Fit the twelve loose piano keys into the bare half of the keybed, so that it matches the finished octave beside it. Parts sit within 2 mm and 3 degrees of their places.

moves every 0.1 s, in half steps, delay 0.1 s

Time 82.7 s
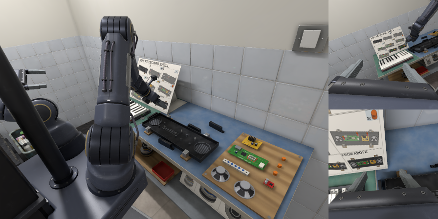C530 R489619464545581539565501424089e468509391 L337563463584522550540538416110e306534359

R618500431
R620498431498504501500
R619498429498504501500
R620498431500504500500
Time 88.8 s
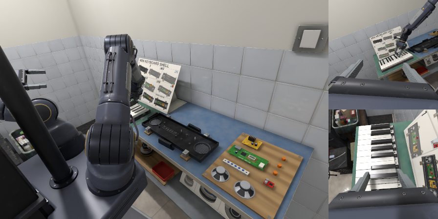C530 R433624491460581542573500569076e459526406 L337563463584522550540538416110e306534359

R501512497
R501510497
R501506497500500500510
R501504497500500500504
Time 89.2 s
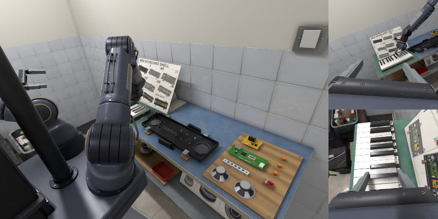C530 R433627491460582542573500569076e460527407 L337563463584522550540538416110e306534359

hold
hold
hold
hold
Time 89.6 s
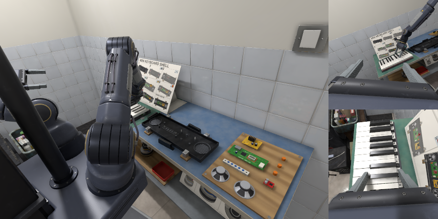C530 R433627491460581542573500569080e460527407 L337563463584522550540538416110e306534359

hold
hold
R501478497
R506458494500500500492
R535454473499500498500
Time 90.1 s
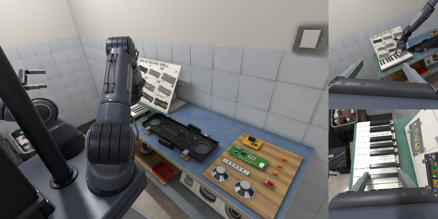C530 R433625491460581542573500569080e459525406 L337563463584522550540537416110e306534359

R570466450497500497482
R599480432497502497500
R610492421497502497484e575462455
R613500418497502497500
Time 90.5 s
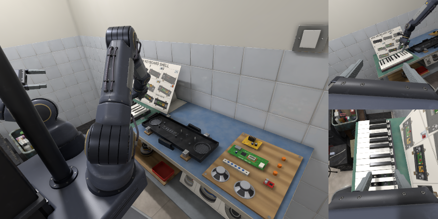C530 R448619481462583541574500568055e470516397 L337563463584522550540538416110e306534359

R613500418495500498490
R615500417495500498500
R612500421495502498490
R614500420496502495500
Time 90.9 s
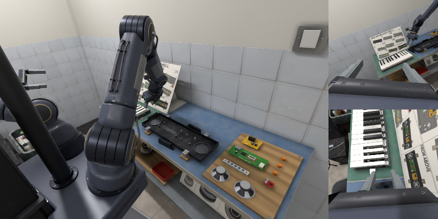C530 R471619464464585539574500567035e484511387 L337563463584522550540538416110e306534359

R613500418496502495494
R611500419494502496500
R613500418
R614500420495500498500
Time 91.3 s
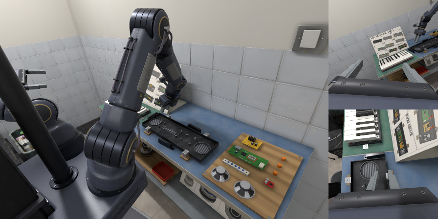C530 R497619446467587537575500566025e494509378 L337563463584522550540538416110e306534359

R617500417495502498500
R612506421496502495500
R608514422496502495500
R581526442
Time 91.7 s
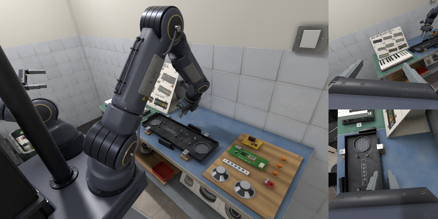C530 R518620431470589535576500565025e502510371 L337563463584522550540538416110e306534359

R551534463
R520524485
R506508494
hold
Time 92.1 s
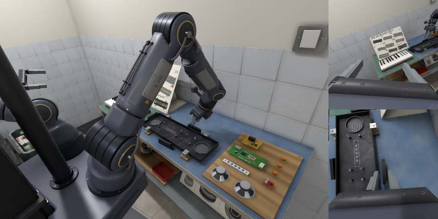C530 R527625424470589535576500565025e507513371 L337563463584522550540538416110e306534359

hold
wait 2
R498500501
hold
hold
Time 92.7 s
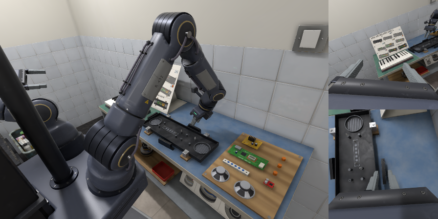C530 R527625425471589534576500565025e506513371 L337563463584522550540538416110e306534359

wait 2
R500504500
R499508503
R497510503
R496510501
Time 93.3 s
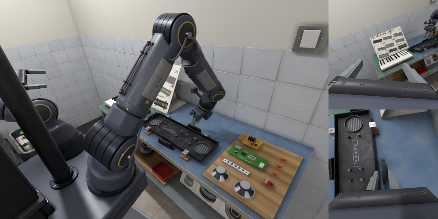C530 R527626425471589534576500565025e507514372 L337563463584522550540538416110e306534359

R496510501
R498510501
R499510503
R499512503
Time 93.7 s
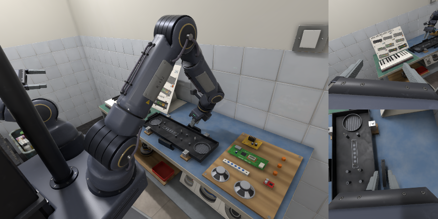C530 R526628426471589534576500565025e508515373 L337563463584522550540538416110e306534359

R498512501
R498510501
R498510501
R500510500
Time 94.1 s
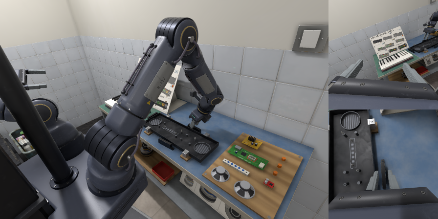C530 R526631426470589534576500565025e508517374 L337563463584522550540538416110e306534359

R501508497
hold
R499500498
R499498498500500500475
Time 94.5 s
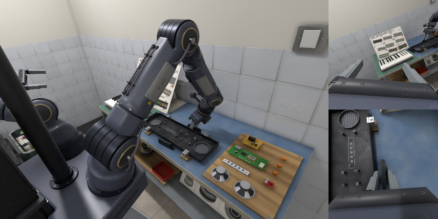C530 R526632426471589534576500565025e509517374 L337563463584522550540538416110e306534359

hold
hold
hold
hold
hold
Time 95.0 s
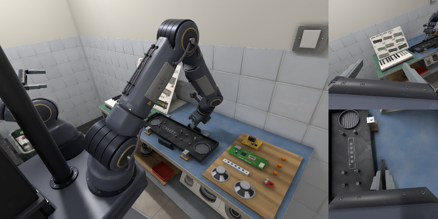C530 R526632426471589534576500565011e509517374 L337563463584522550540538416110e306534359

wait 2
R500480500
R496460501500502500500
R481436513500510500500
R461428526500520500500
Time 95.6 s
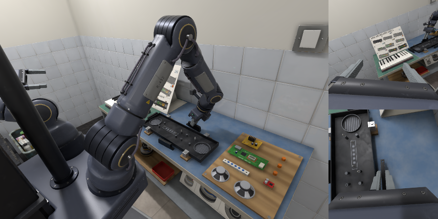C530 R524625427471589535578500563011e505513372 L337563463584522550540538416110e306534359

R434438546500534500500
R413462560500544500500
R405482567500550500500
R402492570500552500500
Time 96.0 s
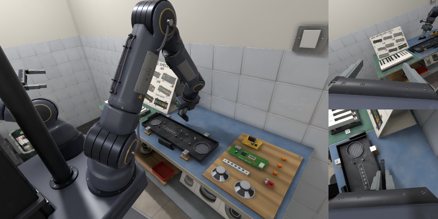C530 R508616439483589542592500538011e490504372 L337563463584522550540538416110e306534359

R399498569500554500500
R401500568500554500500
R402500566500552500500
R401498568500552500500
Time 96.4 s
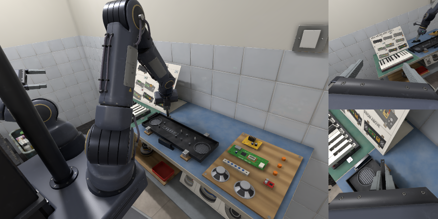C530 R485616455501590544600500497011e466503383 L337563463584522550540538416110e306534359

R400498567502552499500
R400498567502552499500
R402498566502552499500
R400498567500554500500
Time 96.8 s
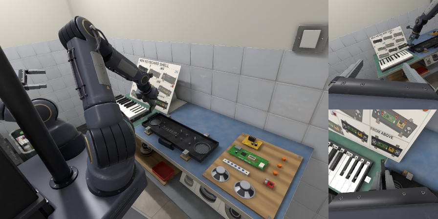C530 R468616468516589542594500465011e426517390 L337563463584522550540538416110e306534359

R400500565500554500500
R403502563502552499500
R417510554502546499500
R435518540501536502500
